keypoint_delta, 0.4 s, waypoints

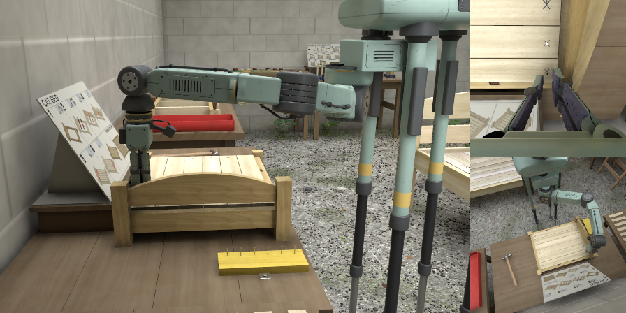R -227 347 1041, -1 100 -1, 7 -1 -100, 16. Base. Camera 489, 0 26 96, 100 1 0

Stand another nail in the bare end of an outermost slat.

R502456498
